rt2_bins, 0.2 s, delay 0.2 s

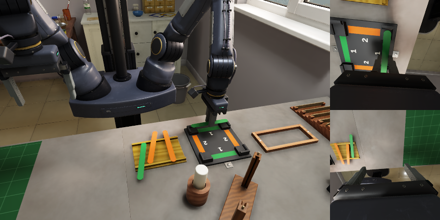R 401 -194 265, 0 0 -100, 0 -100 0, 110. L 358 296 49, 0 0 -100, -100 0 0, 18. Base. Camera 874 -11 547, -77 19 -61, 24 97 1

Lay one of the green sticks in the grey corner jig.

0 128 128 128 128 128 128 0 128 127 122 128 128 127 223 128 128 128
